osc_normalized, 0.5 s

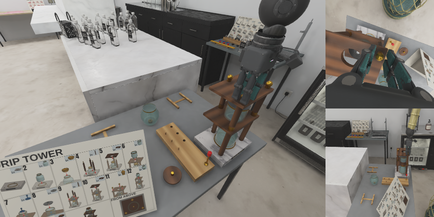R 452 -390 1116, 0 -1 -100, 44 90 -1, 30. Camera 480 78 1382, 39 -67 -64, -87 -50 0

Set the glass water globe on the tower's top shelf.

[0.007, 0.001, 0.134, 0.000, 0.000, 0.000, 0.46]
